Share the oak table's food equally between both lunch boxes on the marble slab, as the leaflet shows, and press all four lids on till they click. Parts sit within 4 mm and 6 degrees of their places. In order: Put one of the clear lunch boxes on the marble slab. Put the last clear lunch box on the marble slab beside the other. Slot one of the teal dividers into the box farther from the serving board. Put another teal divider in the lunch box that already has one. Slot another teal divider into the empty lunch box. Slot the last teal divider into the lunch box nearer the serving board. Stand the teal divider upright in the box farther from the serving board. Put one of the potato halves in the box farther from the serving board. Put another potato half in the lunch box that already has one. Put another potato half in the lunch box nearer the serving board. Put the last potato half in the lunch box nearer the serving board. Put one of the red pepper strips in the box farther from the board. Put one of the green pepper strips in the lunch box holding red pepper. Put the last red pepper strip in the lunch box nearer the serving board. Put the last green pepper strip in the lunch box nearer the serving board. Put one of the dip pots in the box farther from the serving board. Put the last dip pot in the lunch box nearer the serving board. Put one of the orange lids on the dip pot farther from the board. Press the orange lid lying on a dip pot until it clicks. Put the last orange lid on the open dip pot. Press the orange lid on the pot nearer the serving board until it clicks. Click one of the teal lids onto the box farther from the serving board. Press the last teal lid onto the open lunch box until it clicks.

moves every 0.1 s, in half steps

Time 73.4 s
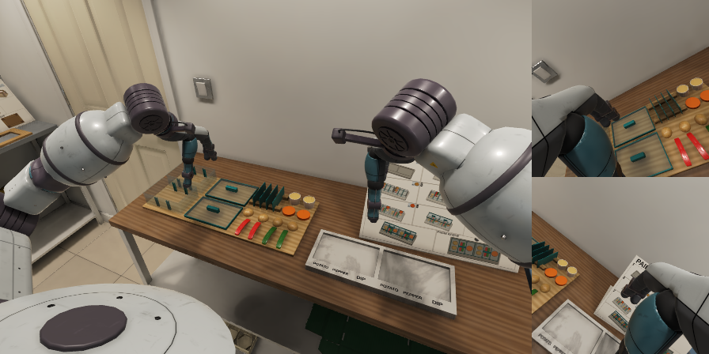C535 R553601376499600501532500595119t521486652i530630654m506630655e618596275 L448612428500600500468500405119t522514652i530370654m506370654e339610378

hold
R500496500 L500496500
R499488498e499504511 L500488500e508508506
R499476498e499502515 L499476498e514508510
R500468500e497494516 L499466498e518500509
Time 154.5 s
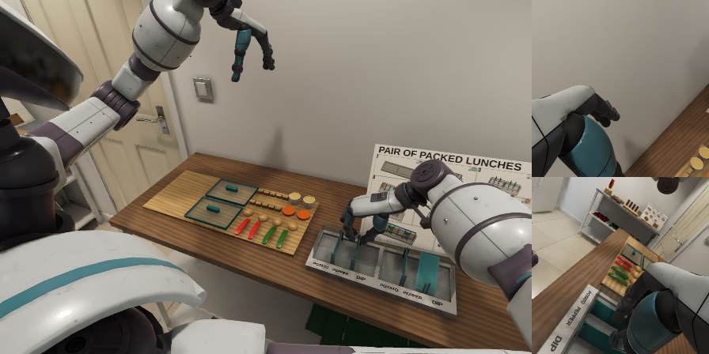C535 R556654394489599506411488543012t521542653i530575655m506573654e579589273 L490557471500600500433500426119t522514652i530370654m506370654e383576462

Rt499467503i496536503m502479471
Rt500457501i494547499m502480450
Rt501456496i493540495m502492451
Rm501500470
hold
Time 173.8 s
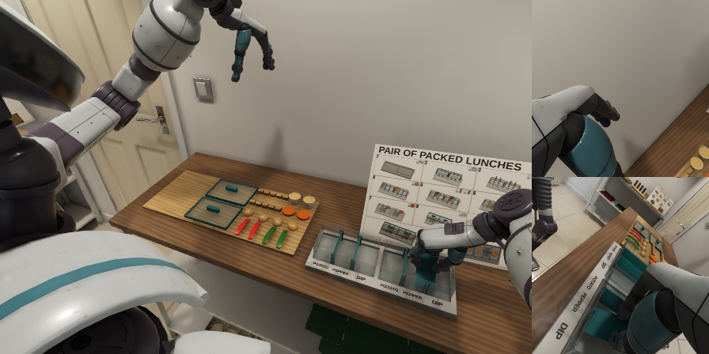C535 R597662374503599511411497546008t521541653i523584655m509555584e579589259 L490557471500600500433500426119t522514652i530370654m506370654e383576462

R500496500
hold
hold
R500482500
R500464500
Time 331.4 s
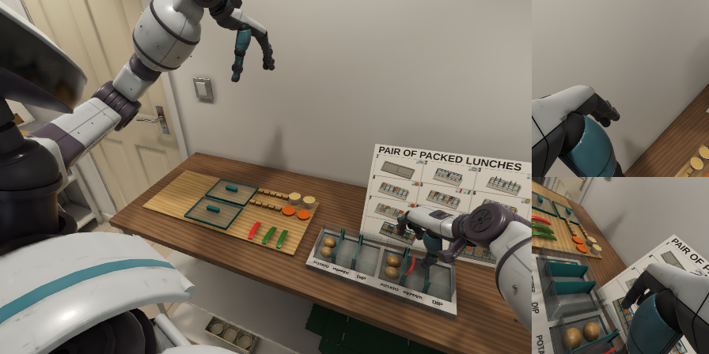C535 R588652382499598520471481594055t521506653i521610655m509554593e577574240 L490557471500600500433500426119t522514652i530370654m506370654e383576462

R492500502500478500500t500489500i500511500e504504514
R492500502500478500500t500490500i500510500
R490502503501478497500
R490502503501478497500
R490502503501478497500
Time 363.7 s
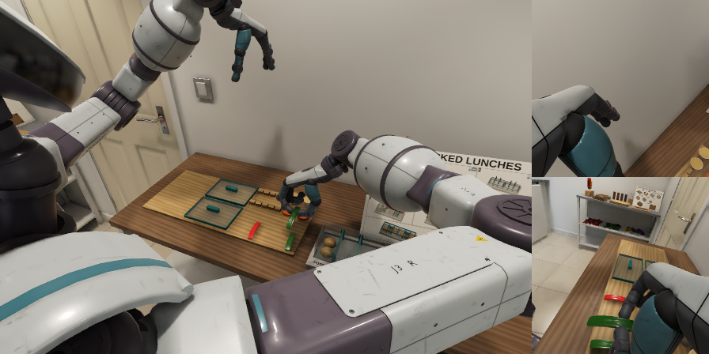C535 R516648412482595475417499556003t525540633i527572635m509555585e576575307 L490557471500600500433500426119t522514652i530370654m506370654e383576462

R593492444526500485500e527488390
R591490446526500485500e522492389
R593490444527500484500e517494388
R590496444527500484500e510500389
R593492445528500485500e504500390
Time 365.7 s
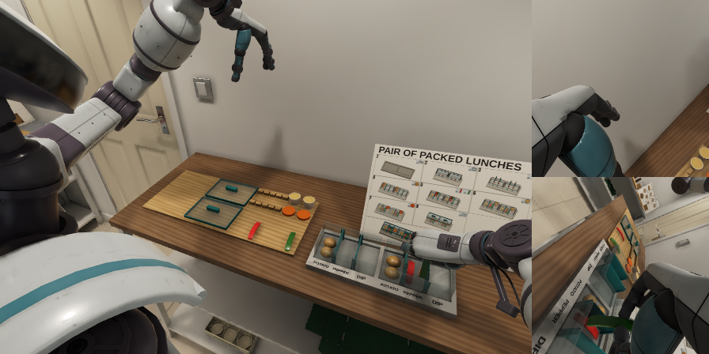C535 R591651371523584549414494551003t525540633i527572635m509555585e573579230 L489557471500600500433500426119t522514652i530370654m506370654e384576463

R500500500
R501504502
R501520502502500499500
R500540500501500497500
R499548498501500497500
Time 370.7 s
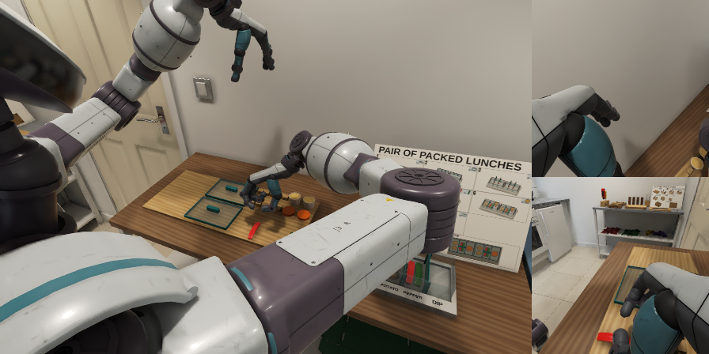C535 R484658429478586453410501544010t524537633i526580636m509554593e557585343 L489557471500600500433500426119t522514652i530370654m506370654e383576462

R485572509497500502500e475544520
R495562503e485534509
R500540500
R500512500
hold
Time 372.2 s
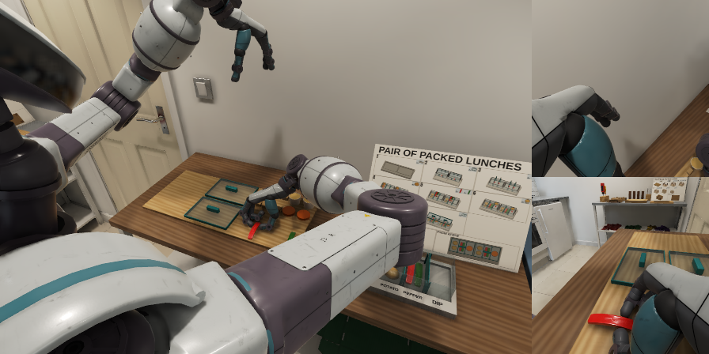C535 R482677430477585452410501544010t525537633i526579635m509554593e551597346 L489557471500600500433500426119t522514652i530370654m506370654e383576462

hold
R498504501i501495500
Rt499503500i500495500
Rt499498500i499500500
Rt499500499i500499499m500500499
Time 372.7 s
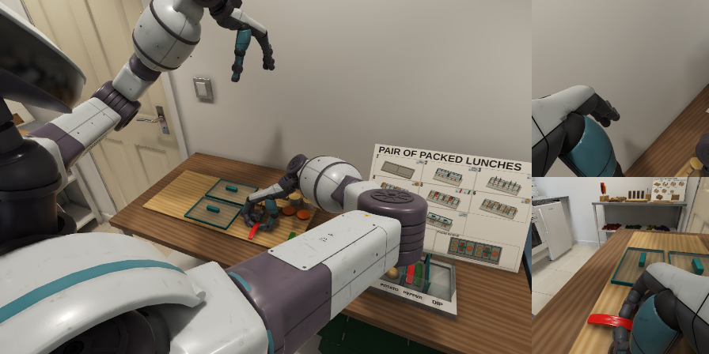C535 R482677430477585452410501544003t525540633i527573636m509554593e551597346 L489557471500600500433500426119t522514652i530370654m506370654e383576462

Rt499501499m500499496
Rt499503499i501497499
Rm500500496
Rm500500496
R500502500m500500496
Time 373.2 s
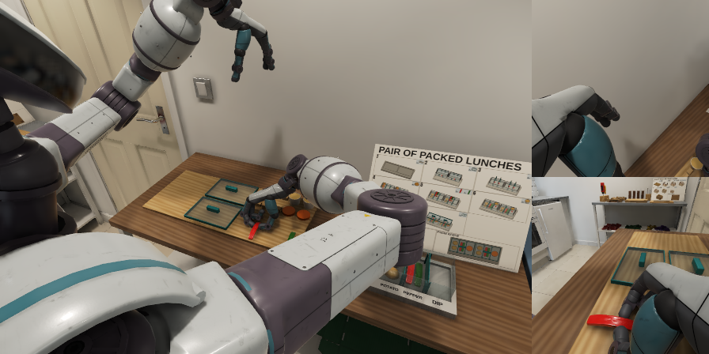C535 R482677430477585452410501544003t525540632i527573635m509554588e551597346 L490557471500600500433500426119t522514652i530370654m506370654e383576462

Rm500500496
R500500500
R500486500m500501498e503486501
R500472500e507478500
R500464500t500502500
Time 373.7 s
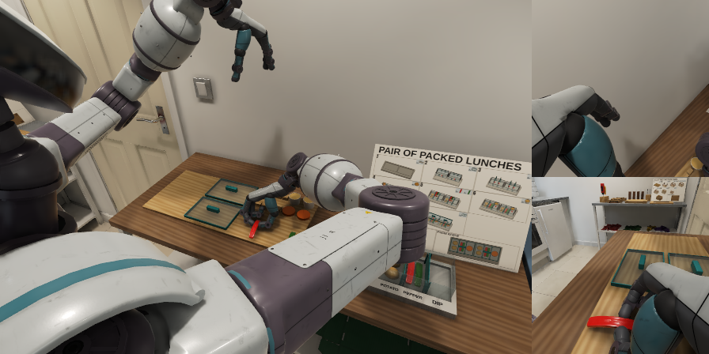C535 R482674430477585452410501544003t524540633i527573635m509555583e552595346 L490557471500600500433500426119t522514652i530370654m506370654e383576462

R499468498m500500501
R500478500
Rm500500502
R500500500
hold
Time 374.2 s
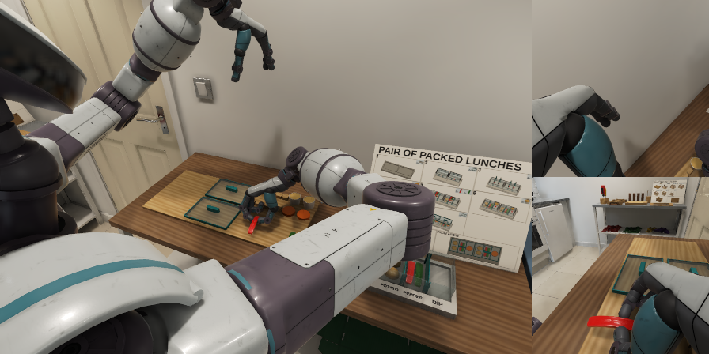C535 R482670430477585452410501544003t524540633i527573635m509555585e553593346 L490557471500600500433500426119t522514652i530370654m506370654e383576462

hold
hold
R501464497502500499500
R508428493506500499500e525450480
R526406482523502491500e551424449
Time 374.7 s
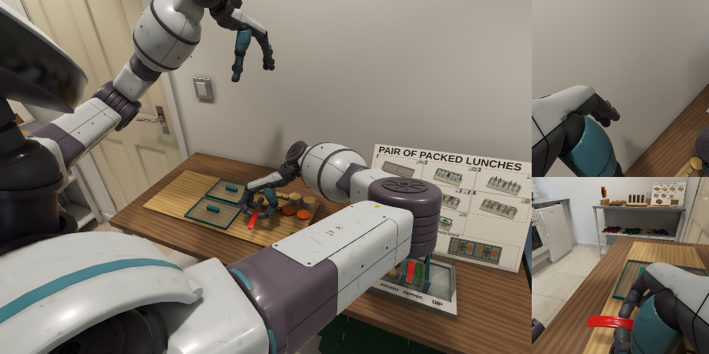C535 R483662430478586454410501544003t524540633i527573635m509555585e555588344 L490557471500600500433500426119t522514652i530370654m506370654e383576462

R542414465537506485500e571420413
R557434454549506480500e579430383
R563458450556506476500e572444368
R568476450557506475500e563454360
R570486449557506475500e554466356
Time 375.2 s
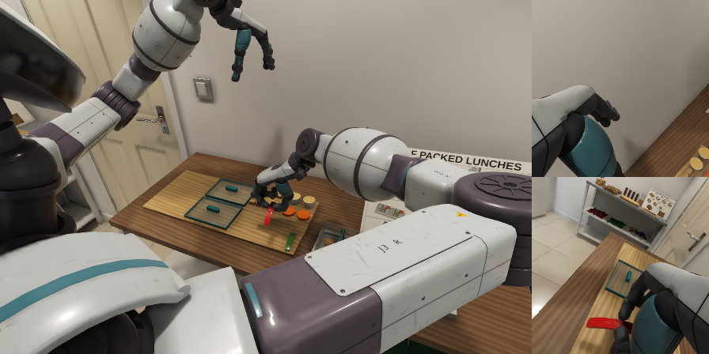C535 R498648421495600496412498548002t524541633i528572635m509555585e573570314 L490557470500600500433500426119t522514652i530370654m506370654e383576462

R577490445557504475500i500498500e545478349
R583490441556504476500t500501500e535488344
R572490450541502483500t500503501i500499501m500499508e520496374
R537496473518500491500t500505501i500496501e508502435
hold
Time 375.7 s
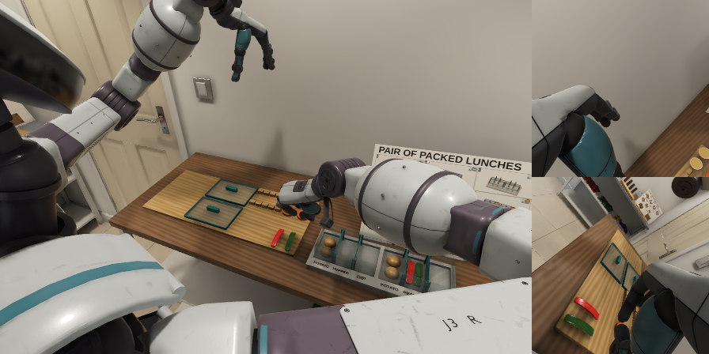C535 R517645410513593535413493549000t525544633i528569635m509554591e581567282 L490557470500600500433500426119t522514652i530370654m506370654e383576462

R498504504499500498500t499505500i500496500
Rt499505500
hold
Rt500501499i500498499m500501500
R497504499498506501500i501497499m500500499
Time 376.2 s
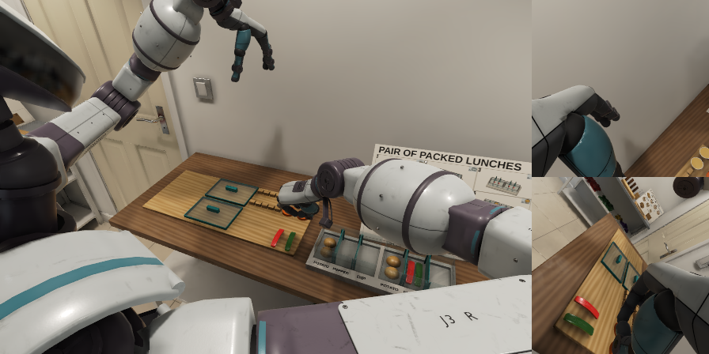C535 R516646410513593535413494549000t524549634i528566636m509554593e581567282 L489557471500600500433500426119t522514652i530370654m506370654e383576462

R484520505495520503500t501499499i500500499e499504517
R472532512491534505500t501498500i500504500e497530525
R469534514490546506500t500497500i499506500m500500501e495572522
R478526513488556507500t500497500i499505500e494582517
R485520509490562511500
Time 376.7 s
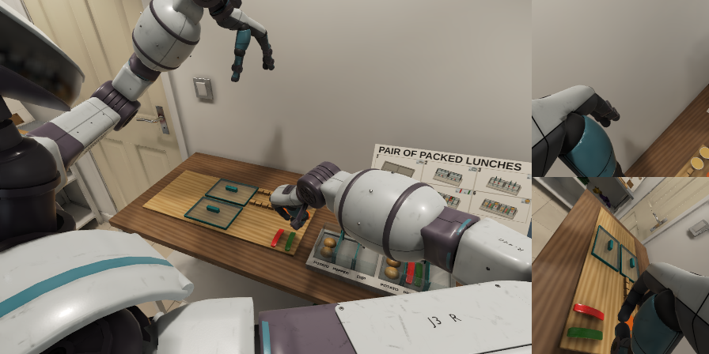C535 R511653412518596521434496575000t524546633i527571635m509554593e580578288 L489558471500600500433500426119t522514652i530370654m506370654e383576462

R487514510491564512500
R489512509491566512500
R491512508494566513500
R492514507495564515500e486544527
R493518504495564515500e485542530
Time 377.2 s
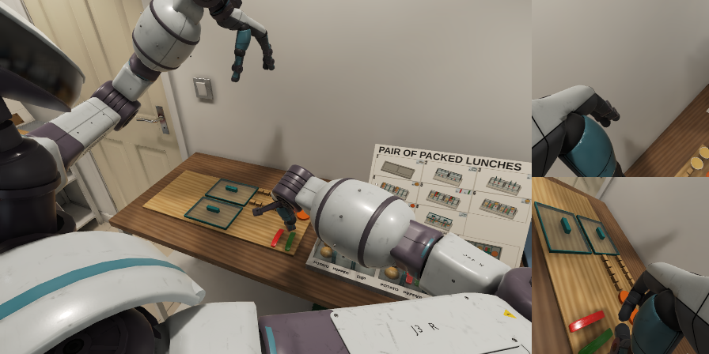C535 R509656413513599506482497598000t524545633i527571635m509554593e577592294 L489557471500600500433500426119t522514652i530370654m506370654e383576462

R493524504498564515500e482548529
R493534504499564514500e480558528 L500502500
R495546503500552512500e479558520
R497560502501534506500e481552511
R500548500501516502500
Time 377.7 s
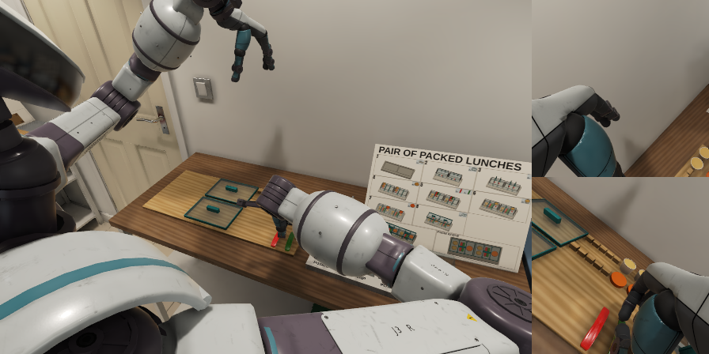C535 R506666414500600500535500594000t524545633i527571635m509554593e572605299 L489557471500600500433500426119t522514652i530370654m506370654e383576462

R499524498500506500500
hold
hold
R498516501500506500500
R498530501500510500500
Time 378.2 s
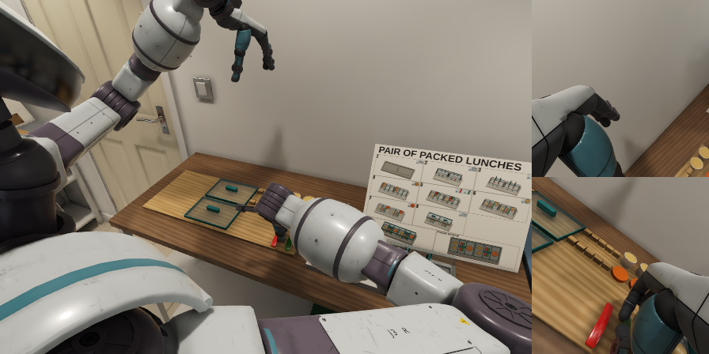C535 R506670414500600500539500592000t524545633i527571635m509554593e571608300 L489557471500600500433500426119t522514652i530370654m506370654e383576462

R498534501500508500500
R498524501
R494516501500502500500
R490510503500504500500
R487506505
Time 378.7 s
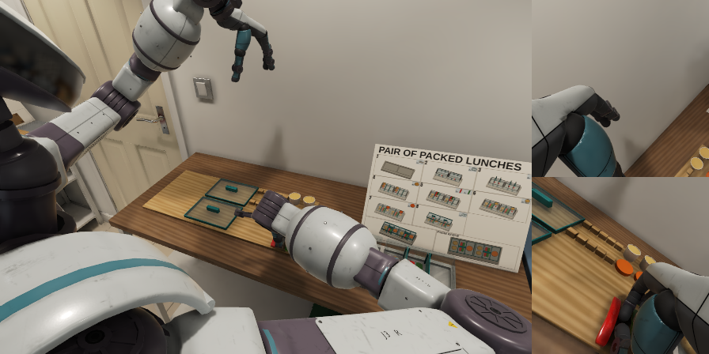C535 R505676415500600500543500590000t524545633i527571635m509554593e569613301 L490557471500600500433500426119t522514652i530370654m506370654e383576462

R485502507500504500500
R486500508499506498500
R486500508499506498500e493502523
R484500508500504500500e493502520
R485498507502504499500
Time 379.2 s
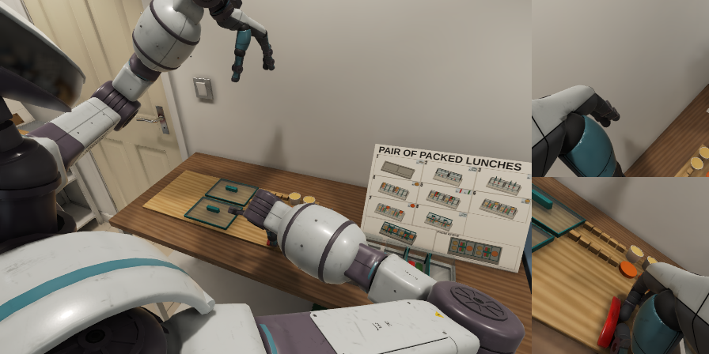C535 R501676417500600500547500588000t524545633i527571635m509554593e566614306 L489557471500600500433500426119t522514652i530370654m506370654e383576462

R493490504
R501476502500502500500
R503460505
R501454506e507474512
R499468505
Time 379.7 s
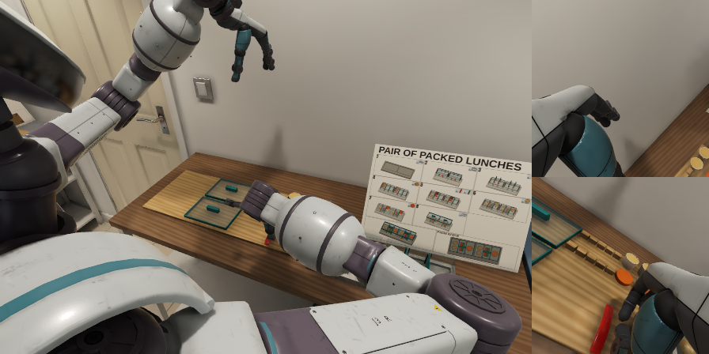C535 R500669418500600500549500587000t524545633i527571635m509554593e567612309 L490557471500600500433500426119t522514652i530370654m506370654e383576462

R499488503
hold
hold
R500474500502486503500
R498452501503470510500t500499500i500502500
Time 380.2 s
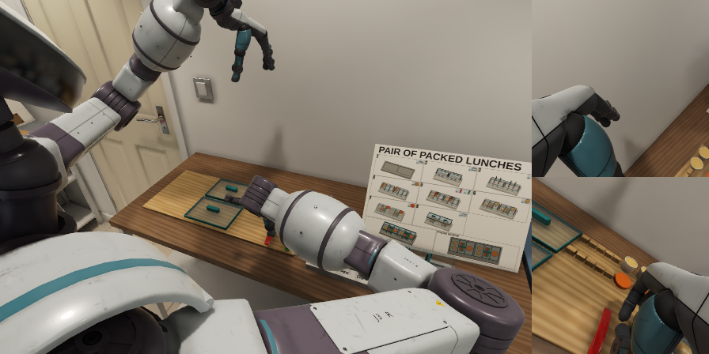C535 R500666418499600501545500589000t524545633i527571635m509554593e568610308 L489558471500600500433500426119t522514652i530370654m506370654e383576462

R499456503505454516500t500495500i499505500
R499476503505444520500t500492500i499508500e529462443
R501488506503438524500i499507500
R502490508501438525500
R501494509499440526500t500498500
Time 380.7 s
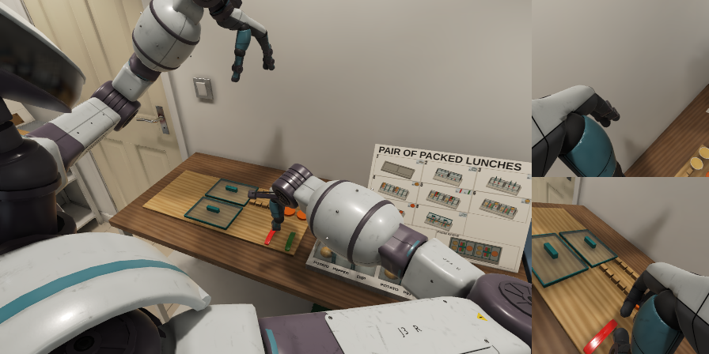C535 R499660419483599498498502600009t524537633i526580635m509554593e574600298 L490557471500600500433500426119t522514652i530370654m506370654e383576462

R500496512498442524500
R500500512496444524500
R498502513493442523500
R497506514490440522500
R495508515486438520500
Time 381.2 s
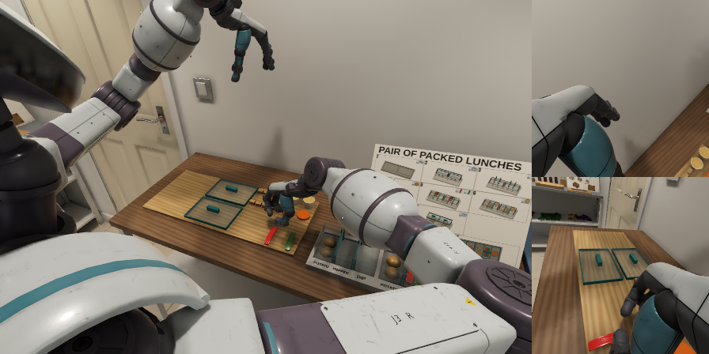C535 R498659421470593480447501585010t524536633i526580635m509554593e572601306 L490557471500600500433500426119t522514652i530370654m506370654e383576462

R492516514484438519500
R490524515482438517500
R493540511484448512500e445524596
R493554509488464507500e453520570
R497544502494482501500
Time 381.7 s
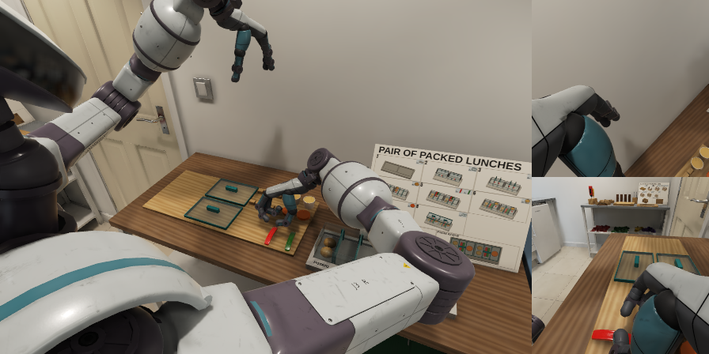C535 R496667423474585455414500551010t524536633i526580635m509554593e559609328 L489558471500600500433500426119t522514652i530370654m506370654e383576462

R499522498
R502504499500498500500
hold
hold
hold
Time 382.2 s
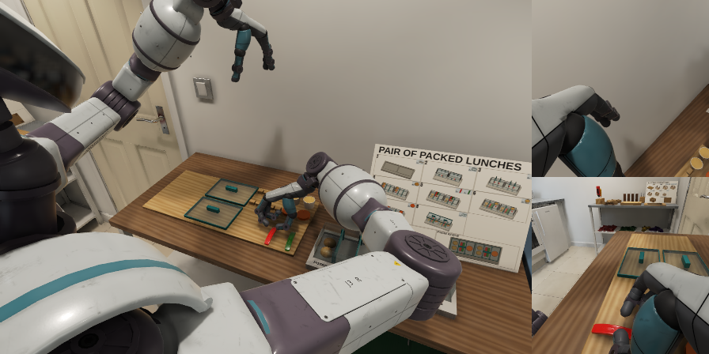C535 R496670422475585453412500548010t524536633i526580635m509554593e557610330 L490557471500600500433500426119t522514652i530370654m506370654e383576462

hold
R500514500
R500528500
R499536498499500498500
R498530501
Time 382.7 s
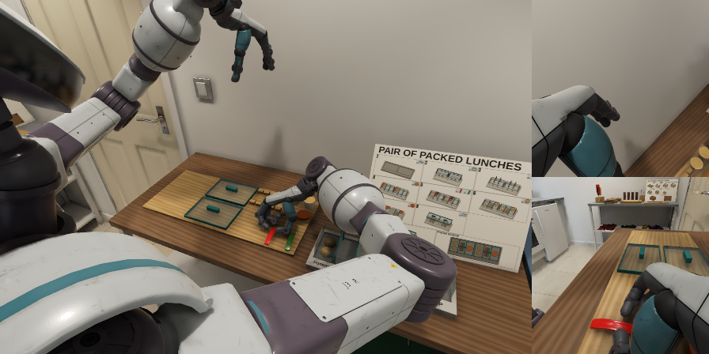C535 R496675422475585453412501548010t524536633i526580635m509554593e556613330 L489557471500600500433500426119t522514652i530370654m506370654e383576462

R499518503
R500508500
hold
Rt499502500i500498500
Rt500505500i501495500
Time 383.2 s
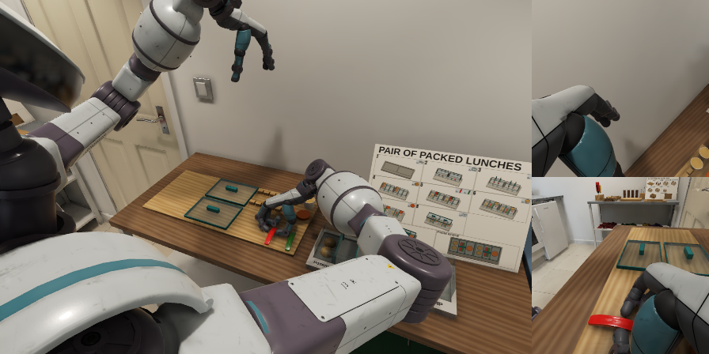C535 R496677423475585453412501548010t524537633i526580635m509554593e555614331 L489557471500600500433500426119t522514652i530370654m506370654e383576462

hold
Ri501495500
Ri500495500
Rt499497500i499500500
Rt499499499i500499499m500500498
Rt499500499m500499496
